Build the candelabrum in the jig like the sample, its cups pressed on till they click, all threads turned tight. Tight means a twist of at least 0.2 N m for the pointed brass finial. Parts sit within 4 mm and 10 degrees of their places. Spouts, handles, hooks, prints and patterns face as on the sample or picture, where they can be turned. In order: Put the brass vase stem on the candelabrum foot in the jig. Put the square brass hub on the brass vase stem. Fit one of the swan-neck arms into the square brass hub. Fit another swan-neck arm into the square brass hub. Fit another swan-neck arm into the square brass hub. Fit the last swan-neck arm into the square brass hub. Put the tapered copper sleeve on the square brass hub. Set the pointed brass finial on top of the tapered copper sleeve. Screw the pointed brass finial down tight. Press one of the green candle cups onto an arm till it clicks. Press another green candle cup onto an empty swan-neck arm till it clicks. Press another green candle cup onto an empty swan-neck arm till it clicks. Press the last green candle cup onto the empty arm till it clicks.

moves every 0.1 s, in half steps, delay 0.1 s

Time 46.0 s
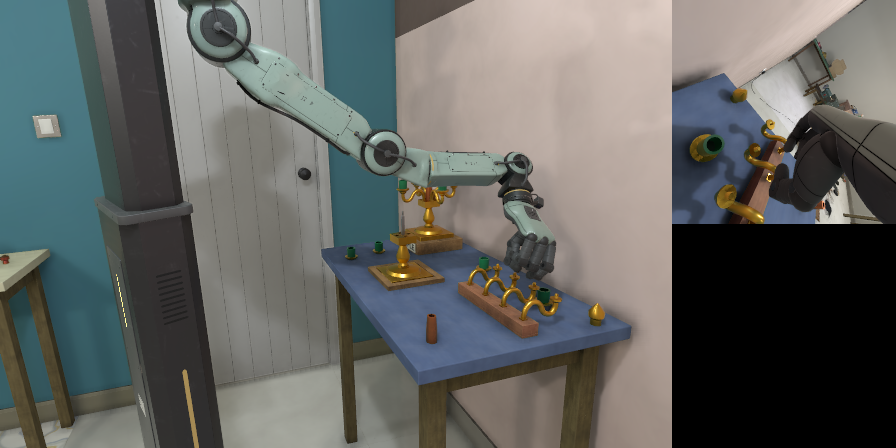C514 R600592469467594491526500403011t523534628i524578630m508552590r487548580e524519487

R500500503
hold
hold
R492524497
R483544494
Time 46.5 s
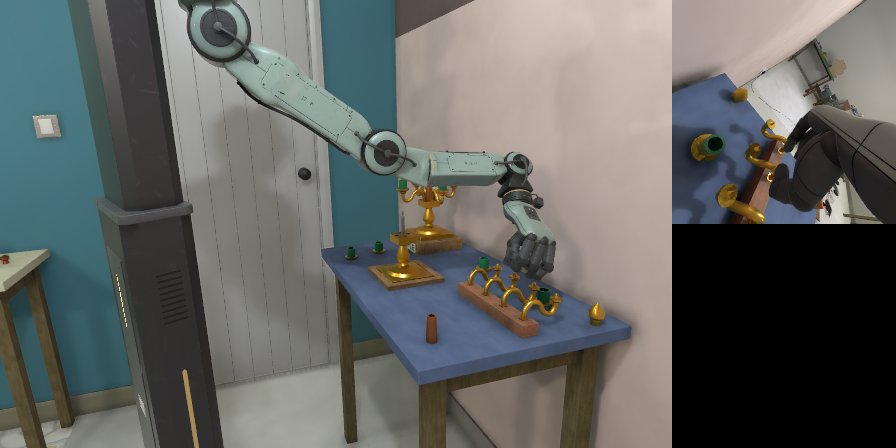C514 R600592470467594491526500403011t523534628i524578630m508552590r487548580e524519487

R482548495501502499500
R486540497
R490524498
hold
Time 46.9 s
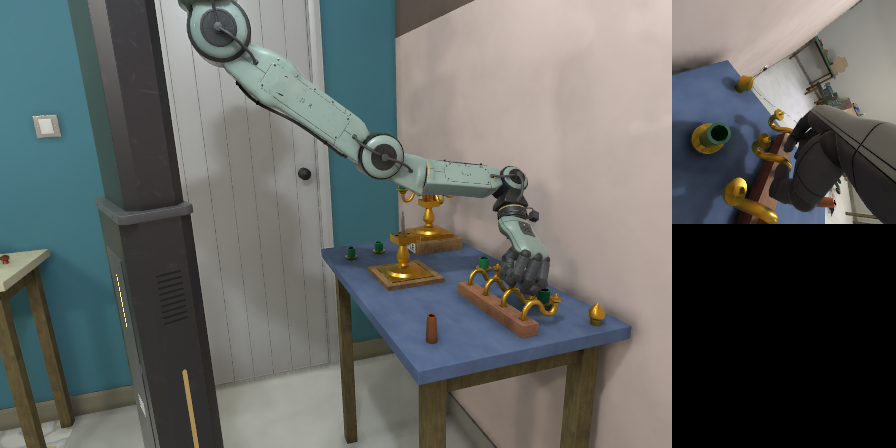C514 R596601469467594492525500403011t523534628i524578630m508552590r487548580e522521486

R500500500
hold
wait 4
R499498499499498499500t500503500i500497500
Rt499505500i500495500
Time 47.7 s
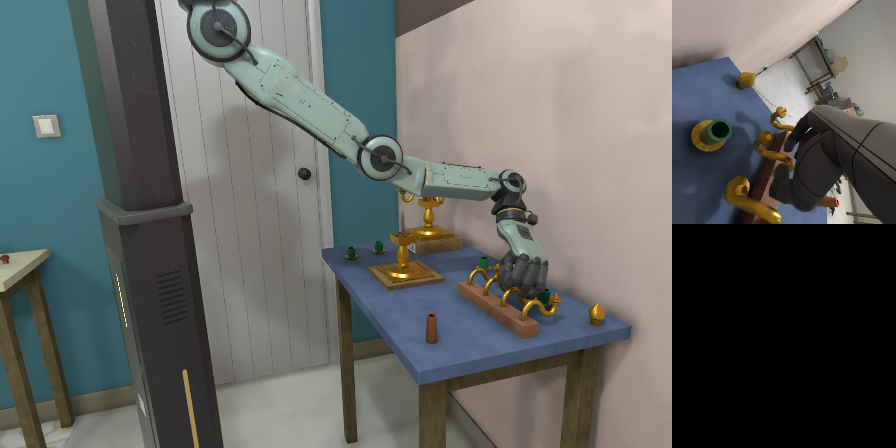C514 R596602468467594492525500403011t523534628i524578630m508552590r487548580e522522486

R499498499500498500500t500504500
Rt500503500i501495500
Ri500495500
Ri501495500
